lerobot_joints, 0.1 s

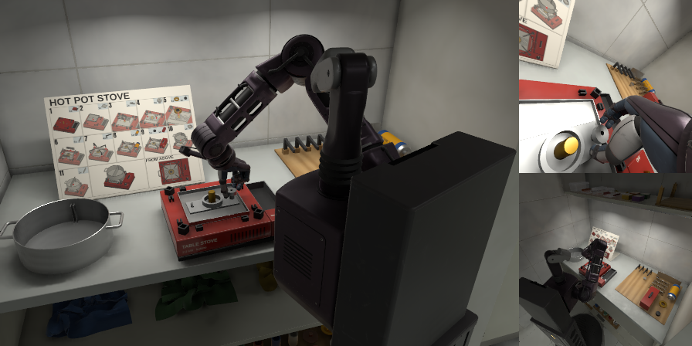R joints 136 2 -136 109 111 -77 148, 443 -58 93, -1 0 -100, 37 -93 0, 35, tips 13 16 104, 20 63 105, 6 63 105, -8 34 53, -18 33 48. Torso joints 536. Base. Camera -339 466 643, 69 -55 -47, -62 -79 1
{"j1.pos": 135.9, "j2.pos": 2.1, "j3.pos": -135.5, "j4.pos": 108.9, "j5.pos": 110.7, "j6.pos": -76.8, "j7.pos": 148.3, "grip.pos": 43, "thumb_x.pos": 12.6, "thumb_y.pos": 15.7, "thumb_z.pos": 104.4, "index_x.pos": 19.6, "index_y.pos": 63.3, "index_z.pos": 105.5, "middle_x.pos": 5.7, "middle_y.pos": 62.8, "middle_z.pos": 105.0, "ring_x.pos": -8.5, "ring_y.pos": 33.9, "ring_z.pos": 52.7, "little_x.pos": -18.0, "little_y.pos": 33.2, "little_z.pos": 47.6, "t1.pos": 536.5, "forward.pos": 0.0, "left.pos": 0.0, "turn_left.pos": 0.0}

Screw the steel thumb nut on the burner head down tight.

{"j1.pos": 136.8, "j2.pos": 4.0, "j3.pos": -135.1, "j4.pos": 112.4, "j5.pos": 106.0, "j6.pos": -74.2, "j7.pos": 145.6, "grip.pos": 43, "thumb_x.pos": 12.8, "thumb_y.pos": 15.2, "thumb_z.pos": 104.4, "index_x.pos": 19.5, "index_y.pos": 63.0, "index_z.pos": 105.4, "middle_x.pos": 5.7, "middle_y.pos": 62.9, "middle_z.pos": 105.0, "ring_x.pos": -8.5, "ring_y.pos": 34.2, "ring_z.pos": 53.6, "little_x.pos": -17.7, "little_y.pos": 33.4, "little_z.pos": 48.0, "t1.pos": 536.5, "forward.pos": 0.1, "left.pos": -0.2, "turn_left.pos": 0.0}
